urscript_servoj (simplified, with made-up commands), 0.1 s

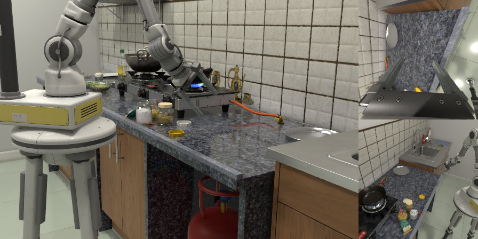R joints 77 25 -18 134 -72 -36 -63, 109 -461 1022, 44 -51 -74, -61 43 -66, 80. Torso joints 370. Camera -1201 -684 1276, 95 23 -23, 24 -97 1
servoj([1.3466, 0.4283, -0.3119, 2.3345, -1.2543, -0.6322, -1.1055])
rq_move(0)
set_torso([0.370])

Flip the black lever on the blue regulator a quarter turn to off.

servoj([1.5081, 0.5392, -0.2576, 2.3252, -1.2717, -0.7102, -0.9842])
